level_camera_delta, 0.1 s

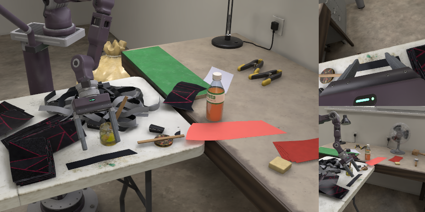R -178 679 1017, 26 77 -58, -91 0 -41, 92. Camera 742, 0 48 88, 100 0 0

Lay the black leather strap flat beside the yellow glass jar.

R500481500500500500500
